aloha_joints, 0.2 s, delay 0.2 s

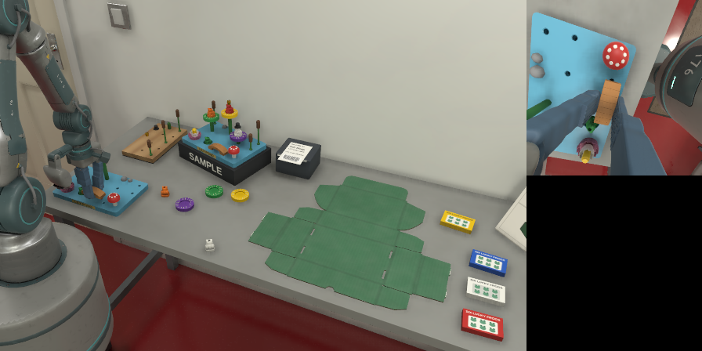R joints -18 17 143 1 23 -75, 330 100 51, -4 0 -100, -100 -4 4, 23. Torso joints 134. Base. Camera -438 -874 901, 73 37 -57, 45 -89 -1
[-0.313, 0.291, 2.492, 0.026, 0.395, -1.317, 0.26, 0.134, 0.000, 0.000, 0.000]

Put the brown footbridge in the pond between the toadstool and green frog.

[-0.300, 0.318, 2.497, 0.028, 0.362, -1.331, 0.00, 0.134, 0.000, 0.000, 0.000]
